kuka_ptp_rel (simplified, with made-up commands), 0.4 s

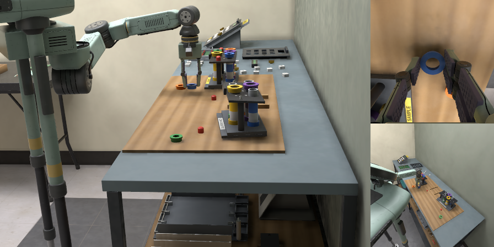R joints -61 102 77 106 75 99 75, 691 56 55, 1 0 -100, -85 53 0, 37. Torso joints 572. Base. Camera -180 -1604 502, 43 85 -31, 89 -46 -5

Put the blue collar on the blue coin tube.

PTP_REL {A1 8.81, A2 5.45, A3 -1.08, A4 0.49, A5 -4.11, A6 0.30, A7 -16.37}
GRIP(27.7)
